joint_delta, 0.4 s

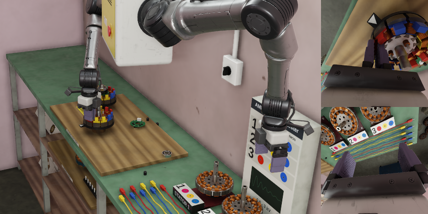R joints -43 121 -12 126 72 -30 56, 301 -447 1134, 0 0 -100, 0 -100 0, 94. L joints -29 69 -79 111 -28 -44 60, -108 380 906, 0 0 -100, 73 69 0, 7. Torso joints 619. Base. Camera -350 -1648 1893, 24 88 -42, 97 -24 4

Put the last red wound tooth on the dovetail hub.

R501501499500501500499500 L500500501498500503500515
